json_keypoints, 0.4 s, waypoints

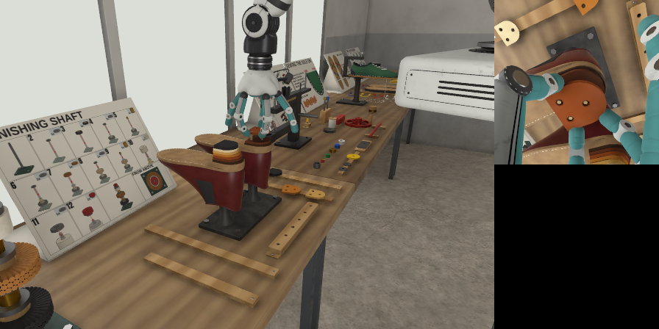R 526 182 218, 3 0 -100, -53 85 -1, 52, tips 0 -34 147, 90 -29 145, 19 29 147, -20 28 147, -89 -29 145. Camera -109 771 464, 70 -61 -37, -66 -75 -1
{"arm": {"points": [522.6, 181.8, 337.6, 545.7, 151.6, 218.1, 507.2, 212.9, 217.1], "thumb": [0.0, -34.3, 147.3], "index": [89.8, -29.1, 144.5], "middle": [18.5, 28.7, 147.0], "ring": [-20.0, 27.7, 147.1], "little": [-89.1, -29.3, 144.7]}}

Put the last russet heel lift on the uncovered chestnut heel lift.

{"arm": {"points": [522.5, 182.7, 321.2, 540.2, 157.1, 201.7, 513.6, 208.4, 200.8], "thumb": [0.0, -21.6, 142.9], "index": [89.5, -29.0, 144.7], "middle": [15.4, 19.9, 143.8], "ring": [-17.4, 18.1, 144.1], "little": [-88.7, -29.3, 144.9]}}
